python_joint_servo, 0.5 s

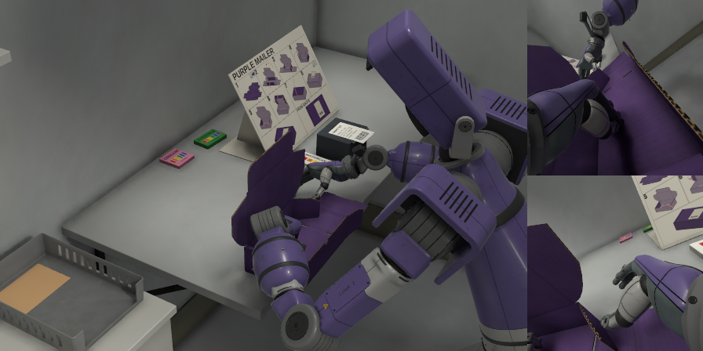R joints 39 46 -18 100 75 -31 41, 557 -182 48, 20 85 -49, 97 -24 -2, 63, tips 15 8 124, 21 86 125, 4 86 125, -13 86 122. L joints 62 30 -41 105 66 -66 -41, 481 16 17, 16 -13 -98, -12 98 -15, 0, tips 11 -44 122, 23 -46 124, 3 -53 125, -13 -51 122. Torso joints 375. Base. Camera -322 1396 1273, 45 -71 -54, -85 -53 0
right.servo_j([0.685, 0.798, -0.321, 1.753, 1.300, -0.537, 0.714])
right.gripper.move(0.063)
right.move_thumb(0.015, 0.008, 0.124)
right.move_index(0.021, 0.086, 0.125)
right.move_middle(0.004, 0.086, 0.125)
right.move_ring(-0.013, 0.086, 0.122)
left.servo_j([1.077, 0.521, -0.717, 1.825, 1.159, -1.160, -0.723])
left.gripper.move(0.000)
left.move_thumb(0.011, -0.044, 0.122)
left.move_index(0.023, -0.046, 0.124)
left.move_middle(0.003, -0.053, 0.125)
left.move_ring(-0.013, -0.051, 0.122)
torso.move(0.375)
base.move(0.000, 0.000, 0.000)

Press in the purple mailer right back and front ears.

right.servo_j([0.716, 0.705, -0.366, 1.675, 1.637, -0.602, 0.352])
right.gripper.move(0.051)
right.move_thumb(0.016, 0.019, 0.124)
right.move_index(0.021, 0.080, 0.125)
right.move_middle(0.004, 0.083, 0.125)
right.move_ring(-0.013, 0.081, 0.122)
left.servo_j([1.063, 0.521, -0.728, 1.809, 1.148, -1.154, -0.738])
left.move_thumb(0.012, -0.044, 0.122)
left.move_index(0.024, -0.051, 0.126)
left.move_middle(0.004, -0.051, 0.125)
